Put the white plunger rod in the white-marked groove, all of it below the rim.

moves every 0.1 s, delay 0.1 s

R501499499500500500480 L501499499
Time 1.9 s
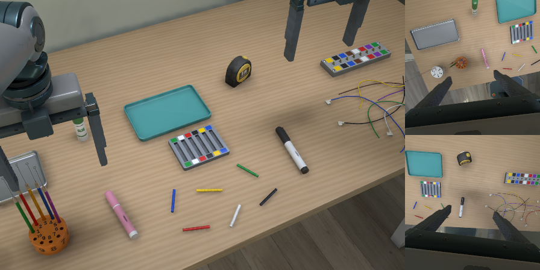C549 R560643432500600500594500535128e640589404 L442646357500600500594500535128e446562273

R495501490501503500500
R485505475501507500475
R475510460502511500500
R469514450503514500479
R467518446503516500500
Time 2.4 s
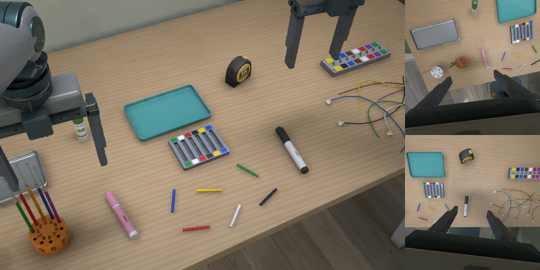C549 R554645424500600502596499527074e637588403 L442646357500600500594500535128e446562273

R466520445503517501481
R466523446503517501500
R466525446503516501480e463500492
R467528447502516500500
R468530447502517500500
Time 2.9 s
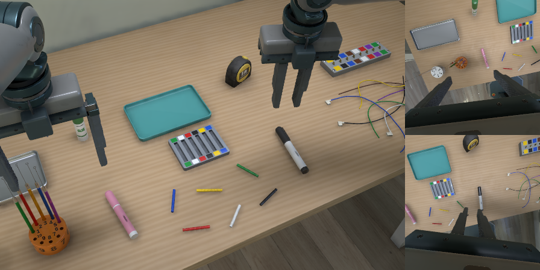C549 R539654402501600507600498504028e625588401 L442646357500600500594500535128e446562273

R469532449502517501500
R470535450503517501500
R472539453503516501500
R472542454503516501500
R475546459503516501500
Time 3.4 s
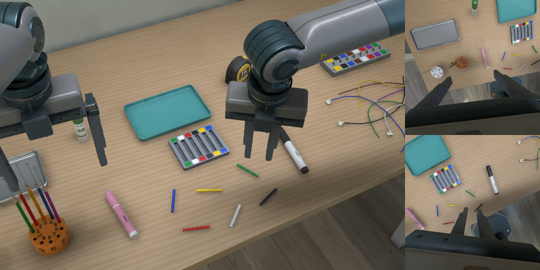C549 R526669382504599510598499479028e607590397 L442646357500600500594500535128e446562273

R478550464503516501500e459523484
R485549474502513500500e467524487
R491544483501509501500
R496531491501505501500
R499517496
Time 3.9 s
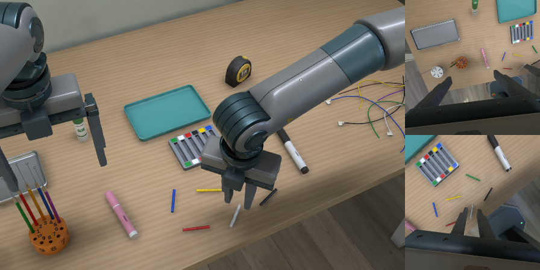C549 R518689370506599513592500461028e591599391 L442646357500600500594500535128e446562273

hold
hold
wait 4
R502498500
hold
hold
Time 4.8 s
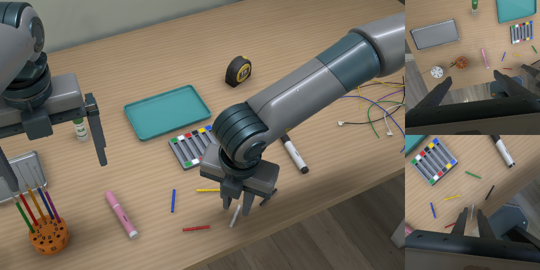C549 R517692369505599513592500460028e590602391 L442646357500600500594500535128e446562273

R502498499
hold
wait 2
R501505500
R500511500
R500516499
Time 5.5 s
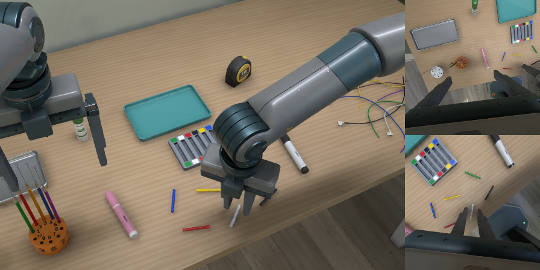C549 R518692369505599513592500460028e590602391 L442646357500600500594500535128e446562273

R501517499
R501514499
R501510500500501500500
hold
hold
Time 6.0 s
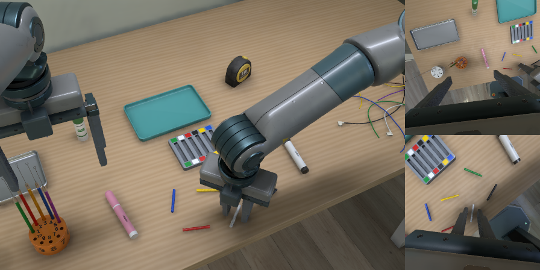C549 R517698369506599513592500460028e589606391 L442646357500600500594500535128e446562273

hold
R502499499500500500472
hold
hold
hold
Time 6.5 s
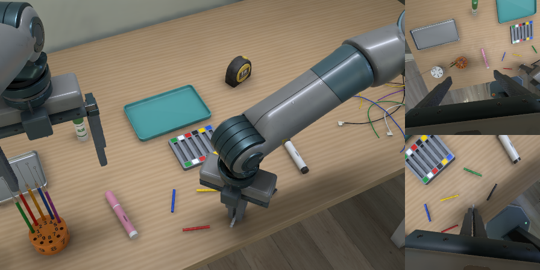C549 R517699369506599513591500459004e589606391 L442646357500600500594500535128e446562273

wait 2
R497489506500496500500
R493480513500492500500
R486475524500486500500
R482478532500481500500
R477483538500477501500
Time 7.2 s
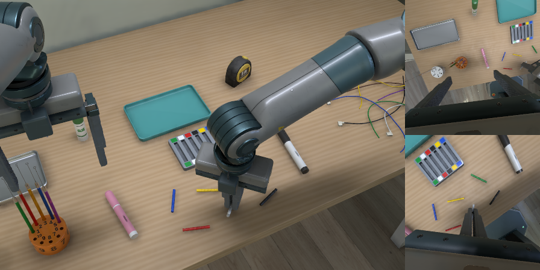C549 R515693374505599513595500469004e590604391 L442646357500600500594500535128e446562273

R476488540500476501500
R475491541501475501500
R475493542501475501500
R474496542501475501500
R474499543501475501500
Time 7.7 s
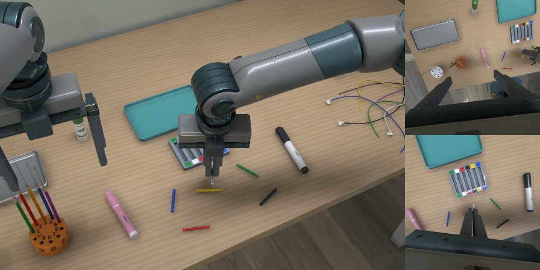C549 R504689391500599513600500503004e588606391 L442646357500600500594500535128e446562273

R474501542501475501500
R475503541501476501500
R478507536501479501500
R482509529501483501500
R489508519501489501500
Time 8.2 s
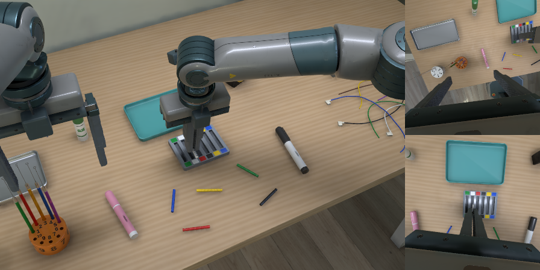C549 R494691408495599512593500536004e582613387 L442646357500600500594500535128e446562273

hold
R500501502501498500500 L502498499
hold
hold
R501499499
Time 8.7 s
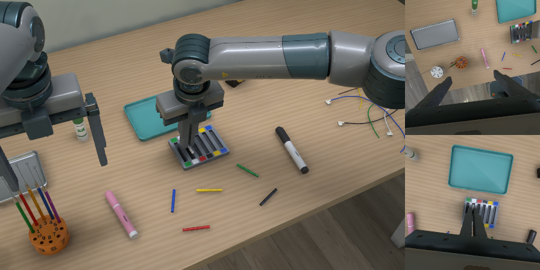C549 R492692412494599512590500543004e579616385 L442646357500600500594500535128e446562273

hold
hold
R502503499
R502507499
R503509499
R502507499
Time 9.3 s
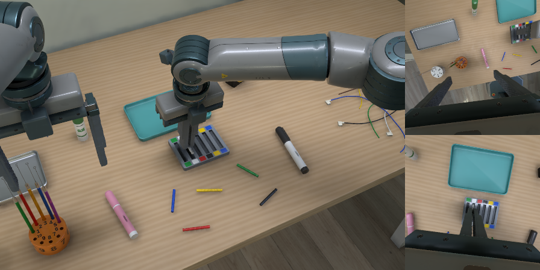C549 R492693412494599512590500543004e579617385 L442646357500600500594500535128e446562273

R502504499
hold
hold
hold
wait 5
R502498498500500501510
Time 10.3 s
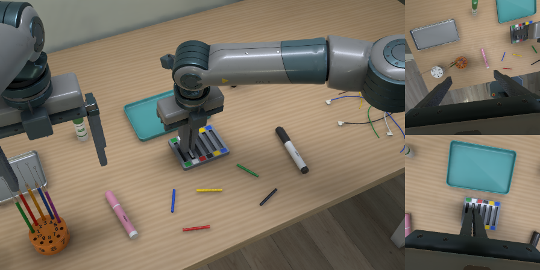C549 R492696412494599512590500543005e579618385 L442646357500600500594500535128e446562273

R502498498500500501509
hold
hold
R501491500500500500506
R501478500
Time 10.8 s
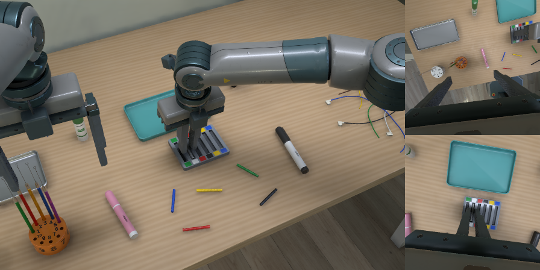C549 R492696412493599512590501543014e580618385 L442646357500600500594500535128e446562273

R501460499500500500520
R502444499
R503438499500500500520
R502439499
R502453499
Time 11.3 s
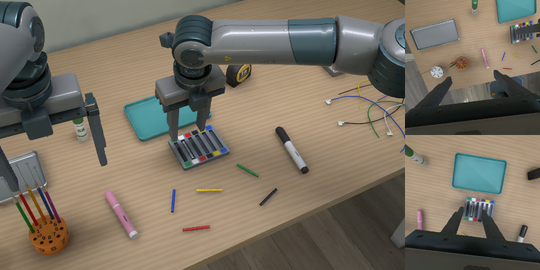C549 R492680412493599512590501543060e580609385 L442646357500600500594500535128e446562273

R501472499
hold
R502497499
hold
hold
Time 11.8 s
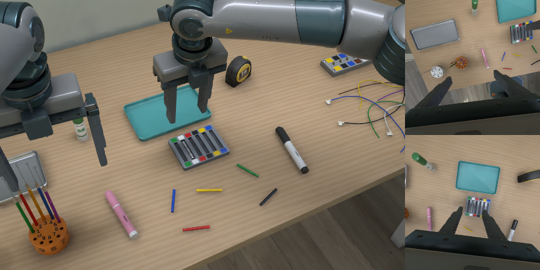C549 R492668412494599512590501543060e580602383 L442646357500600500594500535128e446562273

hold
hold
hold
hold
hold
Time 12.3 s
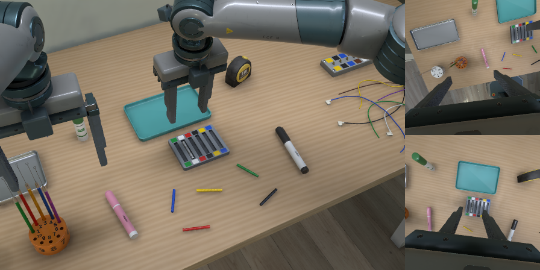C549 R492668412494599512590501543060e580602384 L442646357500600500594500535128e446562273

hold
hold
hold
hold
hold
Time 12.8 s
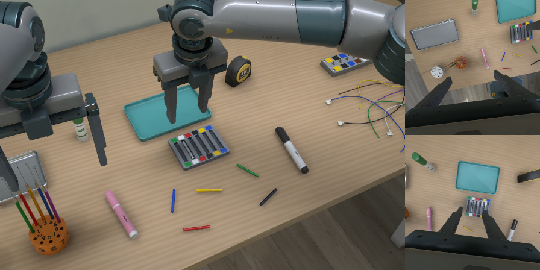C549 R492668412494599512590501543060e580602384 L442646357500600500594500535128e446562273

done
